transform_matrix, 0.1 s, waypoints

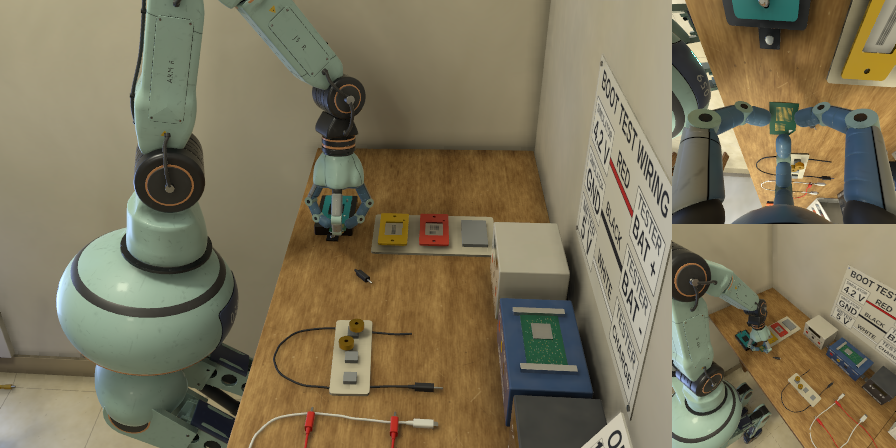R 249 19 67, -4 -17 -99, 86 -51 6, 28, tips 0 -24 133, 19 10 133, -17 10 132. Camera 324 -1143 811, -6 85 -53, 100 4 -4
matrix: 0.514 0.857 -0.035 0.249 0.843 -0.512 -0.168 0.019 -0.162 0.057 -0.985 0.067; gripper: 0.028; thumb: 0.000 -0.024 0.133; index: 0.019 0.010 0.133; middle: -0.017 0.010 0.132

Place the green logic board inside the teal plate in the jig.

matrix: 0.512 0.858 -0.047 0.242 0.838 -0.510 -0.193 0.101 -0.190 0.059 -0.980 0.063; gripper: 0.014; thumb: 0.000 -0.019 0.129; index: 0.015 0.005 0.130; middle: -0.015 0.008 0.130
